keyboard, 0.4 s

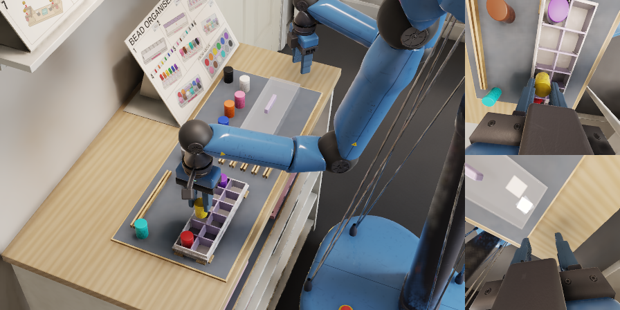R 195 1263 1572, 0 100 0, -37 0 93, 46. L -86 1254 1035, 0 100 0, 92 0 -39, 29. Base. Camera 1344, -1 72 69, 100 1 0

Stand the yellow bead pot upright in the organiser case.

L> f32 x29
